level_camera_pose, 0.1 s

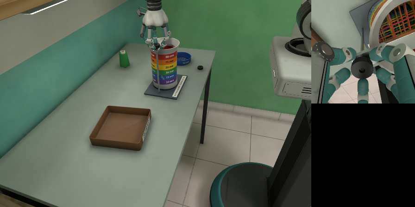R -19 394 934, 0 100 0, 99 0 -16, 43, tips 0 -30 146, 27 -9 147, 17 24 147, -17 24 147, -27 -9 147. Camera 671, -4 61 79, 100 6 0
R495599484500600500599500484043t500500500i500500500m500500500r500500500l500500500

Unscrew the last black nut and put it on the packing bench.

R495599484500600500599500484040t500501500i497501500m499498500r501498500l502500500
